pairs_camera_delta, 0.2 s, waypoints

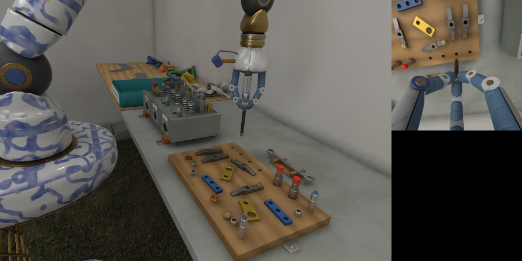R 134 -71 657, -3 91 41, 24 -39 89, 3, tips 0 -10 146, 9 4 146, -8 5 146. Base. Camera 354, 4 -91 -41

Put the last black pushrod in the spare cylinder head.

position x=-23 y=-36 z=+34 rotation rx=+0.1 ry=-0.1 rz=+0.2 grip=-3 thumb thumb_x=+0 thumb_y=+10 thumb_z=-5 index index_x=-12 index_y=-7 index_z=-8 middle middle_x=+13 middle_y=-7 middle_z=-8 | base forward=+0 left=+0 turn_left=+0.0
